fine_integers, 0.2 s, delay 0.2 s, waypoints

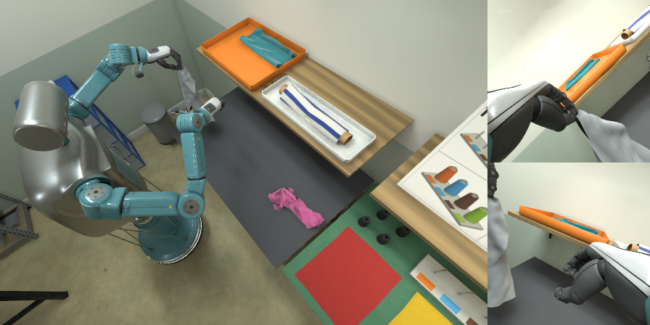R 591 -127 361, 19 46 -87, 96 10 26, 37, tips 15 21 124, 21 73 125, 4 72 126. L 580 101 463, 40 -3 -91, -91 7 -40, 0, tips 14 -45 122, 24 -52 124, 4 -53 124. Base. Camera 367 -798 1073, 21 47 -86, 79 -59 -13
59144,-12749,36123,-18664,-22043,-7349,3658,1484,2072,12426,2140,7264,12546,386,7197,12582,57993,10104,46323,-19154,20795,-4391,0,1419,-4534,12207,2351,-5224,12386,386,-5264,12394,0,0,0

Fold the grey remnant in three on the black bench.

59340,-12871,31549,-16451,-20280,-8430,3668,1410,1986,12431,2154,7266,12532,388,7206,12578,57442,9134,47800,-19036,20691,-4516,0,1835,-6690,11117,2020,-3892,11726,452,-4566,12071,-72,-2,0
